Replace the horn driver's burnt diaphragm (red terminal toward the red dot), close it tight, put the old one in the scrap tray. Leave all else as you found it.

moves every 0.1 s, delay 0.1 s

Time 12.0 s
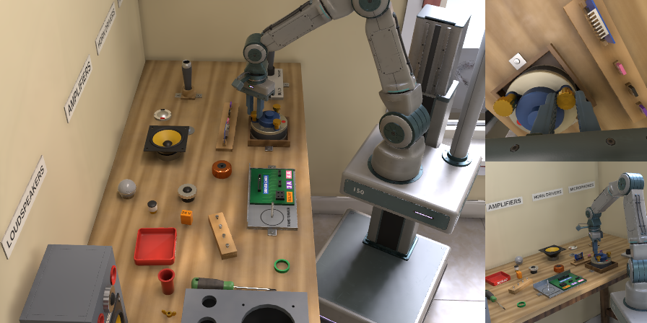C541 R505773625500600500412500547024e579668613

R499501500501446500500e503503513
R499501500500446500500
R499501500500445500500
R499501500500445500500e502504514
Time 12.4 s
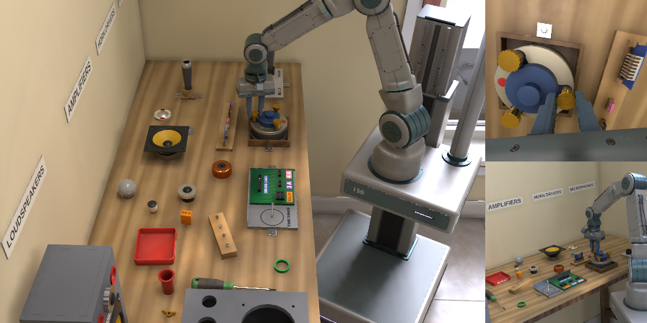C541 R505773625500600500405500470024e581669618

R499501500501445500500
R499501500501445500500e502506517
R499501499501446499500
R499501499500446499500
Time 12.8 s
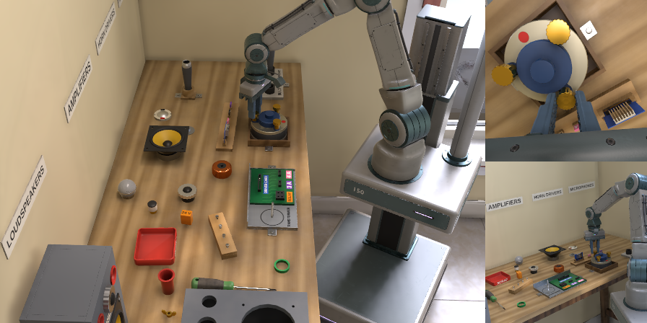C541 R505773625500600500455500411024e582670624

R499501499500445500500e502508520
R499501499500445500500
R499501499500445500500e503511523
R499502499500445500500
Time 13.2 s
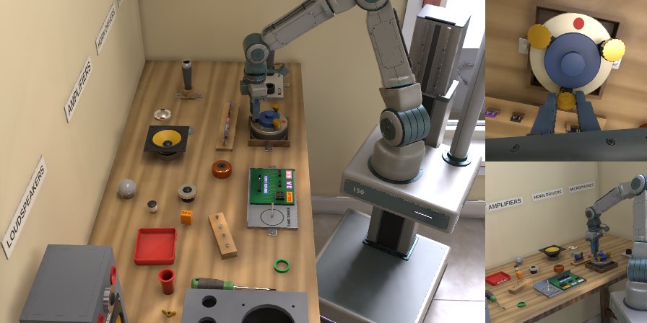C541 R505773625500600500532500405024e583673631

R499502499500445500500e502514524
R499502499500446500500
R500502498500446500500e502517526
R500502498500445500500
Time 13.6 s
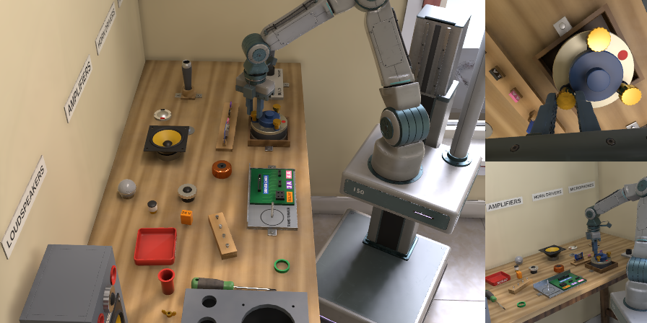C541 R505773625500600500590500457024e584679641

R500502498500445500500
R500502498499445500500e500523527
R500502499499445500500
R500502499499445499500
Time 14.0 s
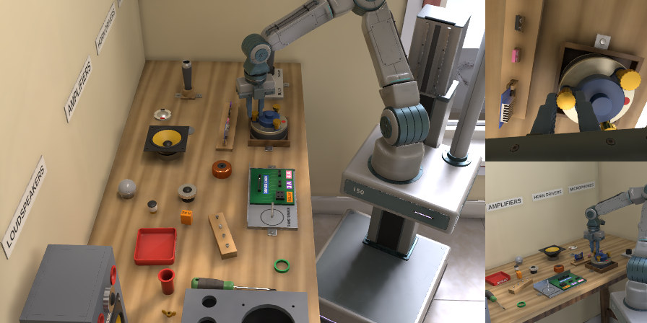C541 R505772625500600501594500534024e584686651

R500502499500445500500e497526523
R500503499500445500500
R500503499500445500500
R500503499500449499500
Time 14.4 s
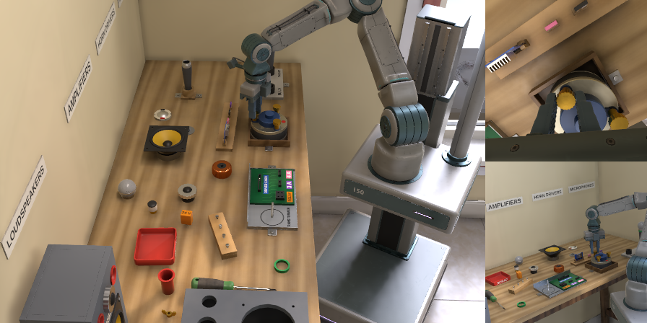C541 R505772625500600500541500591024e584696660

R500503499500456499500e495523515
R500503499500469499500
R500503498499484500500
hold
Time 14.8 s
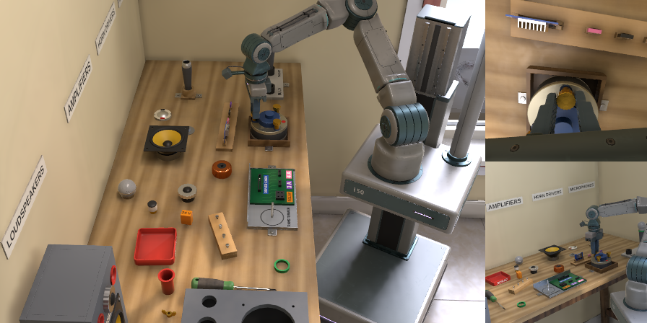C541 R505772625500600500480499598024e582704666

hold
R500503498500501499510
hold
hold
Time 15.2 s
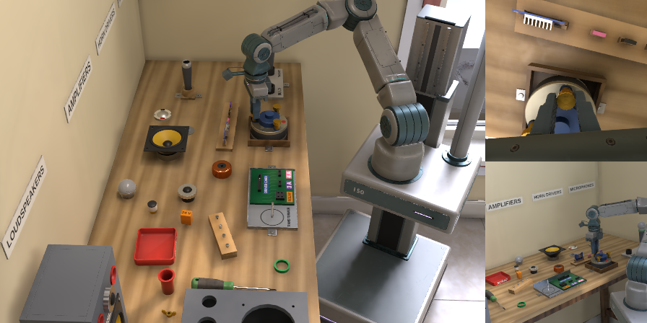C541 R505772625500600500476500597032e582705666

hold
R501500500499502500500
R500500500500515500500
R500500500500530500500
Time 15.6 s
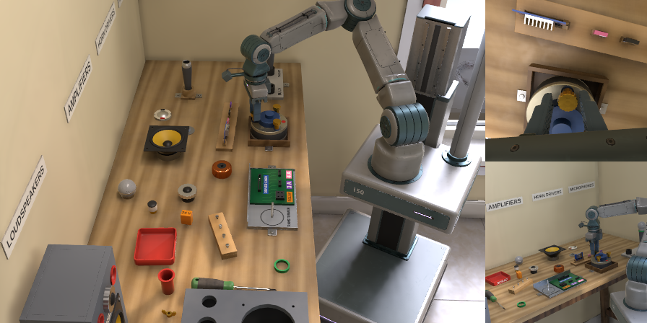C541 R505773625500600500477500597034e582705666

R500500500500543500500
R500499501500551501500e504479486
R500499501500554501500
R500500500500555500500
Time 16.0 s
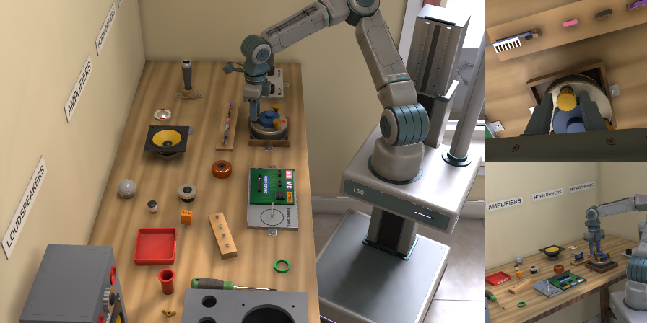C541 R505773625500600500533500594034e583698661

R500500500500555500500
R500499499500555500500e501479478
R500499500500554500500
R500500501500554500500
